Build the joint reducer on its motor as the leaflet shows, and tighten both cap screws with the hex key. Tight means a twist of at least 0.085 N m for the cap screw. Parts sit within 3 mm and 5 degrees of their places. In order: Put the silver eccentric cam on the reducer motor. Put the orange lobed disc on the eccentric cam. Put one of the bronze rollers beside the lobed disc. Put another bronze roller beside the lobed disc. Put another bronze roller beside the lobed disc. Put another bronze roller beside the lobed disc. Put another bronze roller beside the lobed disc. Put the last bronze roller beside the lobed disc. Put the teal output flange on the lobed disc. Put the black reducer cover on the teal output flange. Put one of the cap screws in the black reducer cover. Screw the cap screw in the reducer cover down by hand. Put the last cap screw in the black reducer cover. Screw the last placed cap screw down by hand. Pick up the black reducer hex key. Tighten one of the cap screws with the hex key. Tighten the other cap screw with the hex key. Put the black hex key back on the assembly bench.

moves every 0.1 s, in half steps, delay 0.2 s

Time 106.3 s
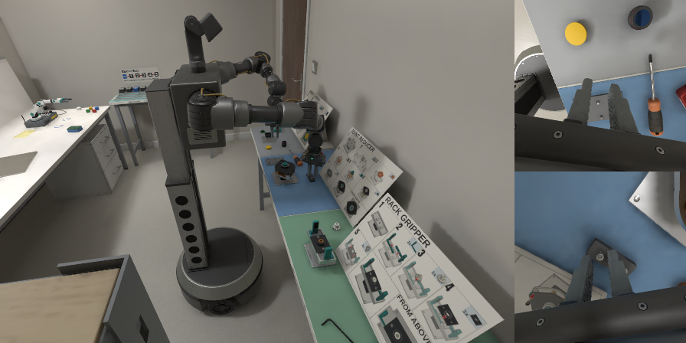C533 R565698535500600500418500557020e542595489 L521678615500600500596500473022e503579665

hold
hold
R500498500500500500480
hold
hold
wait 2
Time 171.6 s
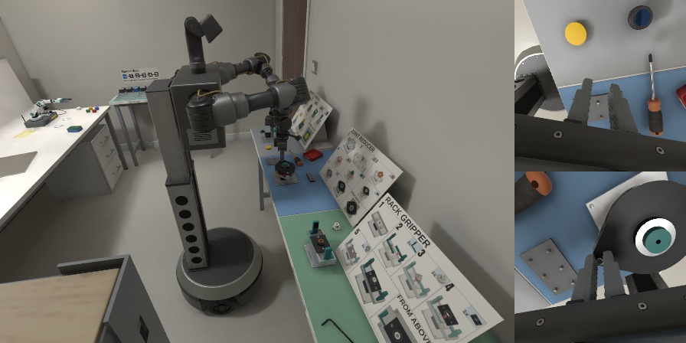C533 R528685559500600500493500400009e535579510 L521678615500600500596500473022e503581665

R499500498500526502500
R499500498500558500500
R500500498498590500500
R500500498498608500500
R500500498500618500500
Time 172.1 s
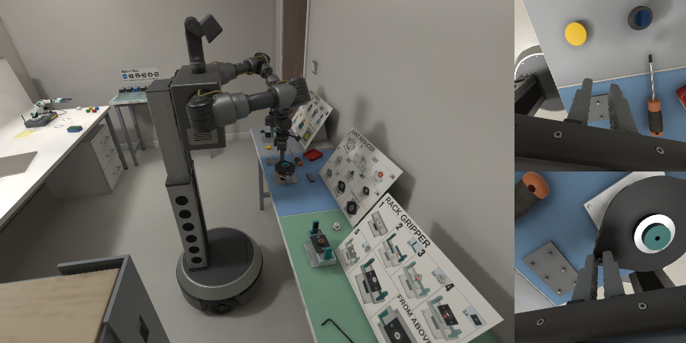C533 R528685559500600500477500403009e536580509 L521678615500600500596500473022e503581665

R500500498500620500500
R499500498500618500500
R499500498500618500500
R500500498500618500500
R500500498500620500500e501516496
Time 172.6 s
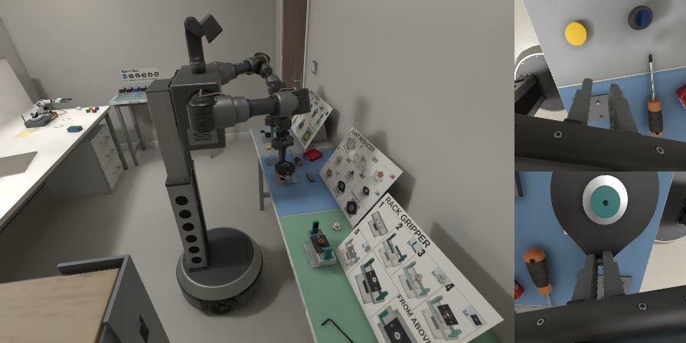C533 R528685559500600500406500467009e537588506 L521678615500600500596500473022e502581665

R500500500500620500500
R500500500500620500500e500498502
R500500500500618500500
R500500498498618500500e499494506
R500500498500620500500e500502500
